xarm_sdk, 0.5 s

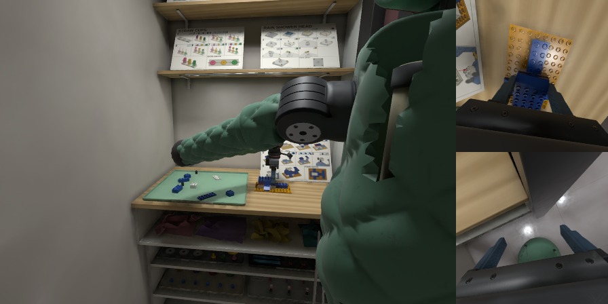R 423 -61 25, 34 0 -94, 0 -100 0, 110. L 689 387 54, 0 1 -100, -99 -16 0, 62. Base. Camera -505 241 472, 92 31 -22, 32 -95 0
right.set_servo_cartesian([422.9, -60.8, 24.6, 179.9, -20.0, 0.0])
right.set_gripper_position(850)
left.set_servo_cartesian([688.6, 387.1, 54.0, 179.8, 0.6, -81.0])
left.set_gripper_position(482)
base.move(0.0, 0.0, 0.0)

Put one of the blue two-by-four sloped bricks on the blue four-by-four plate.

right.set_servo_cartesian([422.6, -61.2, 24.7, 179.9, -20.0, 0.0])
left.set_servo_cartesian([685.8, 386.6, 40.7, 179.8, 0.6, -81.0])
left.set_gripper_position(405)
